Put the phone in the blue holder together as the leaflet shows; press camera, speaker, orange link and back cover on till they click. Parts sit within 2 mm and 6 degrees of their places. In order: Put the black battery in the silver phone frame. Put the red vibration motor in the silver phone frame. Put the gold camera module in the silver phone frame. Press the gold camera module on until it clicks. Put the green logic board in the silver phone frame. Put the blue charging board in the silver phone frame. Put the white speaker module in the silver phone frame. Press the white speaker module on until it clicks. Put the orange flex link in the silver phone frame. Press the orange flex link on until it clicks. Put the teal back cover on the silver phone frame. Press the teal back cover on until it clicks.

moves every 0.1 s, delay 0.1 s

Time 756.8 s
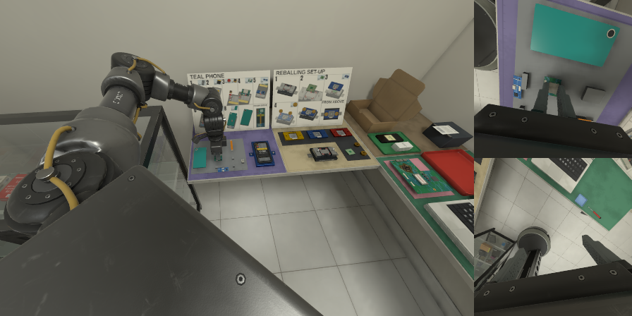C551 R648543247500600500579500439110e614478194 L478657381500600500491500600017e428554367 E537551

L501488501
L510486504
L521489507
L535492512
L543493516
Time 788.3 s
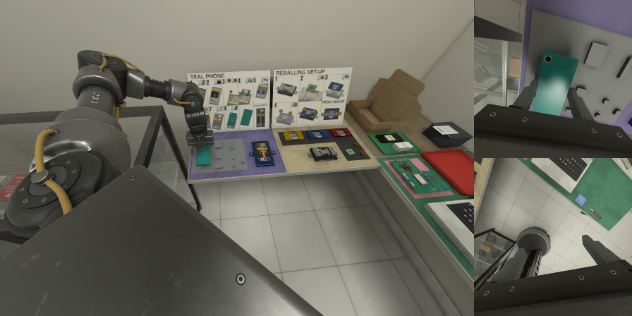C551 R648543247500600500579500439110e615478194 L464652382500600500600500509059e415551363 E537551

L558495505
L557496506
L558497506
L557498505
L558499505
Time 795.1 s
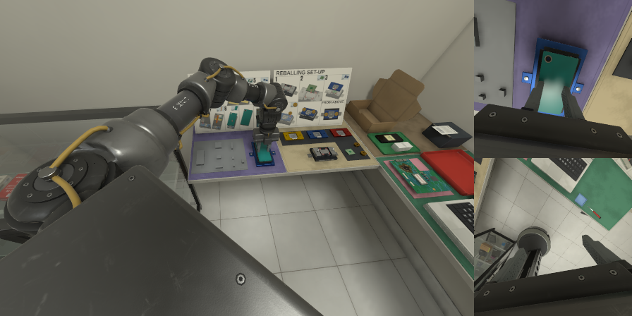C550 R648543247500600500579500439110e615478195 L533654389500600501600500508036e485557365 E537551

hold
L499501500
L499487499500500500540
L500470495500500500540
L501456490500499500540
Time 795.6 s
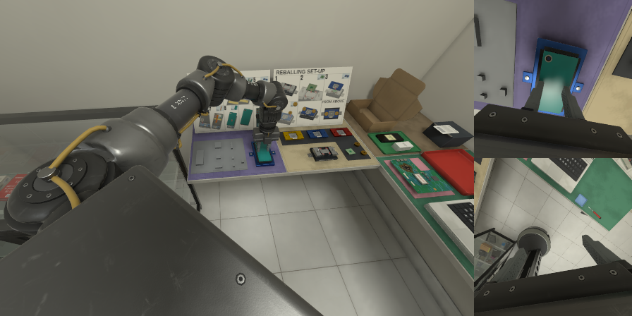C551 R648543247500600500579500439110e614477193 L532652388500600500600500508040e483556364 E537551

L501453480500500500540
L502457475500500500540
L502468477500500500534e492477501
L502478482e497478499
L500490489
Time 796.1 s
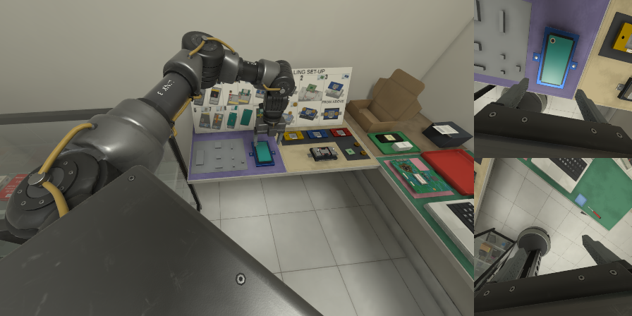C551 R648543247500600500579500439110e614478194 L533633379500600501600500508099e478543366 E537551

L500496495
hold
hold
hold
hold
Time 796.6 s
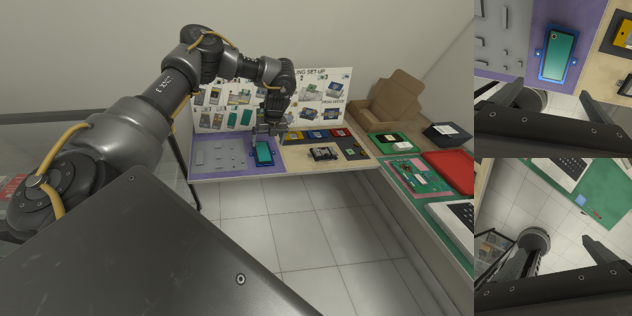C551 R648543247500600500579500439110e614478194 L533631377500600501600500509110e478540366 E537551

hold
hold
hold
hold
hold
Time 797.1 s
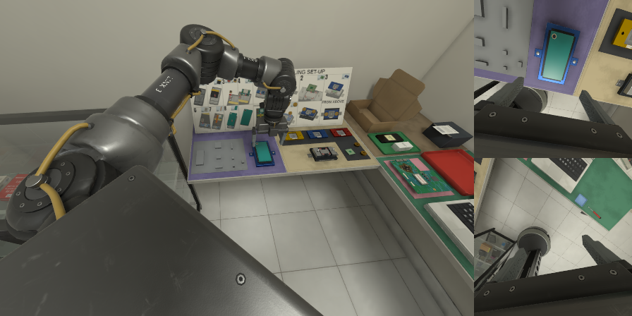C551 R648543247500600500579500439110e614478194 L533631377500600501600500508110e478540366 E537551

hold
hold
hold
hold
hold
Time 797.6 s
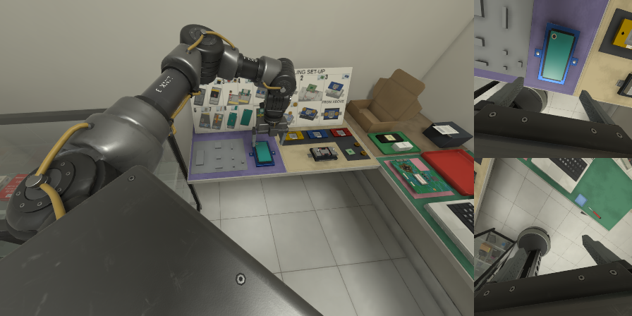C551 R648543247500600500579500439110e614478194 L533631377500600501600500508110e478540366 E537551

done
